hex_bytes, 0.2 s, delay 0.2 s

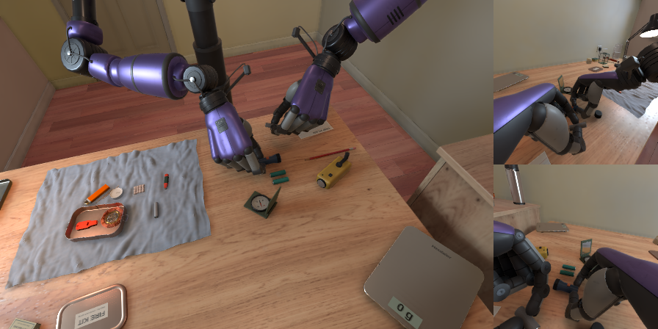R 1 666 565, 45 89 4, 10 0 -100, 5, tips 29 60 195, 30 104 199, 11 79 109, -18 75 98, -39 73 89. L 49 606 680, -61 79 6, 10 0 100, 0, tips 29 -64 196, 31 -97 198, 12 -78 111, -18 -74 99, -39 -73 90. Camera 672, -6 76 65, 100 7 0

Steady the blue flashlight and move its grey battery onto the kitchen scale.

800800800800800800FFF8008008008008008008008008008008008008008008007FF7D57C282E81C7E7FFE800800800800800800800800800800800800800800800
